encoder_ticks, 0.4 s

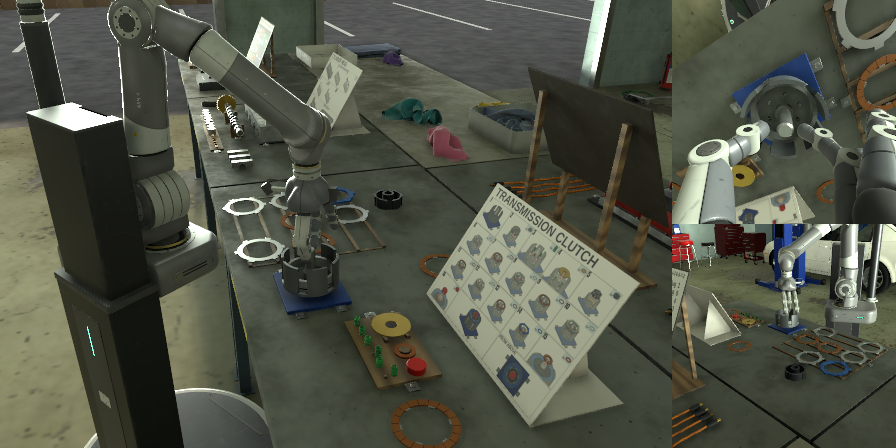R joints 91 -4 28 130 -13 63 -109, 230 -316 970, 2 1 -100, 90 43 2, 38, tips 0 -32 176, 30 111 168, 0 29 178, -30 110 168. Torso joints 672. Base. Camera -611 -1086 1601, 69 57 -45, 64 -77 0
3088,2004,2364,3522,1899,2763,812,38,0,-32,176,30,111,168,0,29,178,-30,110,168,672,0,0,2048

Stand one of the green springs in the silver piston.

3085,1990,2357,3505,1892,2802,796,38,0,-32,176,30,123,159,0,29,178,-30,123,158,672,0,0,2048
